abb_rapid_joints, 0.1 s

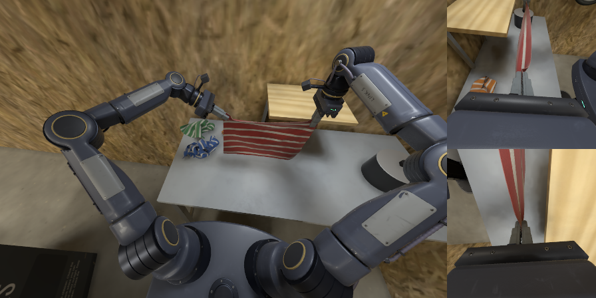R joints 29 39 64 64 127 -103 -68, 530 -274 331, 0 0 -100, 100 0 0, 2. L joints 35 44 62 80 -3 64 106, 528 69 326, 1 -84 -55, -100 -1 0, 2. Torso joints 522. Base. Head 8 52. Camera 48 10 729, 61 9 -79, 14 -99 0
T_ROB_R: MoveAbsJ [29.2,38.9,63.8,64.1,127.2,-103.1,-68.2], vmax, fine, tool0;
T_ROB_R: g_MoveTo 1.9;
T_ROB_L: MoveAbsJ [34.7,43.6,62.0,79.9,-2.8,64.2,106.4], vmax, fine, tool0;
T_ROB_L: g_MoveTo 1.9;
Set_torso [522.1];
Set_base [0.0,0.0,0.0];
Set_head [8.0,52.0];

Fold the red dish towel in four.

T_ROB_R: MoveAbsJ [29.2,38.9,63.8,64.1,127.1,-103.1,-68.3], vmax, fine, tool0;
T_ROB_R: g_MoveTo 0.3;
T_ROB_L: MoveAbsJ [34.7,43.6,62.0,79.8,-2.8,64.4,106.4], vmax, fine, tool0;
T_ROB_L: g_MoveTo 0.0;
Set_base [0.0,0.1,0.0];
Set_head [7.9,51.9];
